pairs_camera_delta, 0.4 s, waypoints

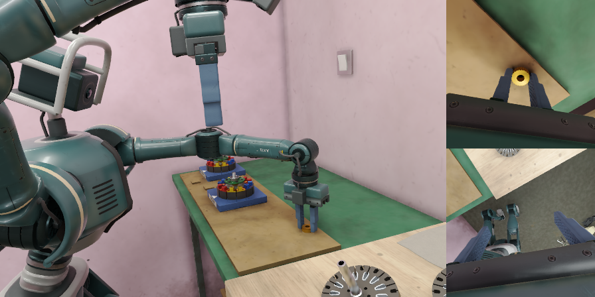R -14 -53 470, 10 97 23, 3 23 -97, 110. L 230 210 927, 10 97 23, 72 9 -69, 29. Base. Camera 465, -10 -97 -23

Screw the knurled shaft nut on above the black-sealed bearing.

R: position x=+0 y=+0 z=+0 | L: position x=-12 y=-27 z=+9 rotation rx=-0.4 ry=-5.9 rz=-1.1 grip=-28 | base forward=+0 left=+0 turn_left=+0.0
